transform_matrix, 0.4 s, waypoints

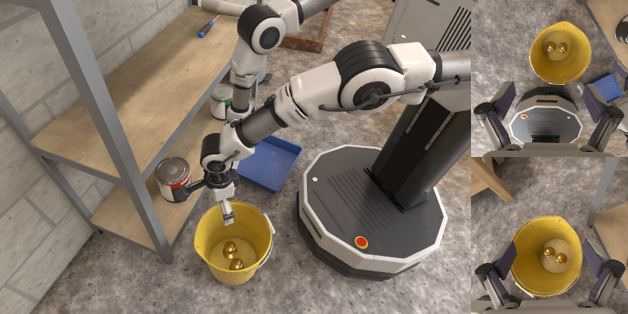R 618 -128 456, 54 48 -69, 47 -85 -23, 96. L 646 -2 571, 0 0 -100, 0 -100 0, 96. Camera 771 394 1261, -25 -60 -76, -92 39 0
right matrix: 0.698 0.470 0.541 0.618 0.201 -0.853 0.482 -0.128 0.688 -0.228 -0.689 0.456; gripper: 0.096
left matrix: 1.000 -0.001 -0.001 0.646 -0.001 -1.000 -0.001 -0.002 -0.001 0.001 -1.000 0.571; gripper: 0.096

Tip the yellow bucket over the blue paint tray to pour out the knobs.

right matrix: 0.698 0.469 0.541 0.618 0.201 -0.853 0.482 -0.128 0.687 -0.228 -0.690 0.413
left matrix: 1.000 -0.001 -0.001 0.646 -0.001 -1.000 -0.002 -0.002 -0.001 0.002 -1.000 0.528
